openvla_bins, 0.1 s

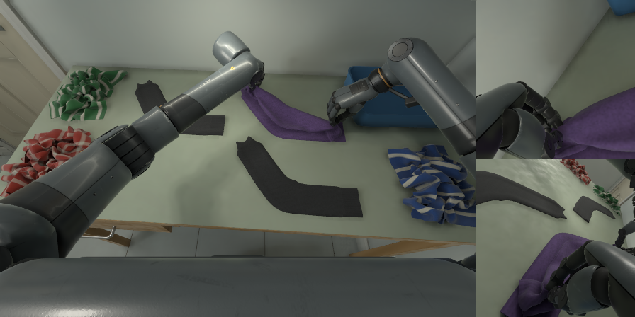R 308 -117 665, 5 49 87, -100 0 6, 0, tips 17 51 122, 25 60 124, 6 48 125, -13 49 121. L 51 -246 747, 1 48 88, -51 76 -41, 0, tips 18 -50 119, 25 -64 124, 6 -61 124, -14 -59 121. Base. Head 0 60. Camera 1370, 0 -50 -87

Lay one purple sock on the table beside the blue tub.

126 130 132 128 125 130 0 128 128 128 128 128 128 128 128 128 128 128 128 129 129 132 127 127 128 0 128 128 128 128 128 128 128 128 128 128 128 128 128 128 128 128 128
